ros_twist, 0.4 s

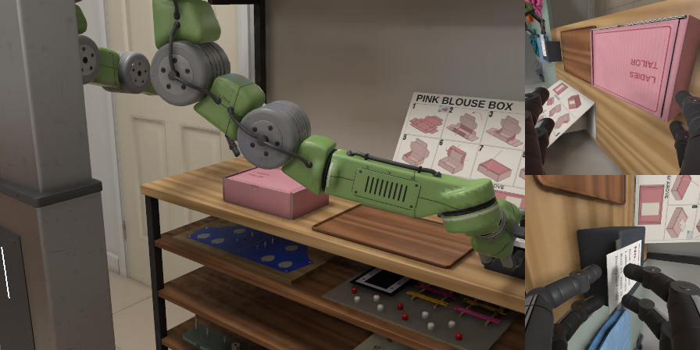R 449 -610 864, 87 1 -50, 50 0 87, 22, tips 18 -18 146, 18 19 146, -18 18 147, -18 -18 147. L 560 108 949, 1 -76 -64, -1 64 -76, 126, tips 19 73 147, 18 -74 146, -18 -74 146, -18 74 146. Base. Camera -553 -923 1266, 72 64 -28, 67 -75 -1

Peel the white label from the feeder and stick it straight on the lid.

right_twist: {linear: {x: 0.019, y: -0.001, z: -0.012}, angular: {x: 0.00, y: 0.00, z: 0.00}}
right_gripper: {position: 0.010}
right_thumb: {thumb_x: 0.000, thumb_y: 0.013, thumb_z: 0.000}
right_index: {index_x: 0.000, index_y: -0.012, index_z: 0.000}
right_middle: {middle_x: 0.000, middle_y: -0.015, middle_z: 0.000}
right_ring: {ring_x: 0.000, ring_y: 0.015, ring_z: 0.000}
left_twist: {linear: {x: 0.000, y: 0.000, z: 0.000}, angular: {x: 0.00, y: 0.00, z: 0.00}}
left_gripper: {position: 0.126}
left_thumb: {thumb_x: 0.000, thumb_y: 0.000, thumb_z: 0.000}
left_index: {index_x: 0.000, index_y: 0.000, index_z: 0.000}
left_middle: {middle_x: 0.000, middle_y: 0.000, middle_z: 0.000}
left_ring: {ring_x: 0.000, ring_y: 0.000, ring_z: 0.000}
cmd_vel: {linear: {x: 0.000, y: 0.000}, angular: {z: 0.000}}
